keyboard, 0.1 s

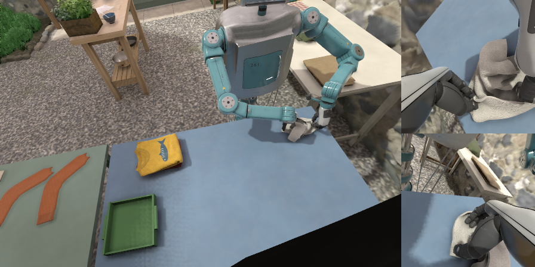R 384 920 705, 2 100 1, 71 -2 70, 52, tips 15 13 124, 21 80 125, 4 80 126. L 518 903 693, -4 91 40, -10 -41 91, 3, tips 15 -34 125, 22 -51 126, 5 -51 125. Base. Camera 938, -10 80 60, 99 12 0

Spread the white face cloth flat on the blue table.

R> f2 x1 thumb 0 0 1 L> x3
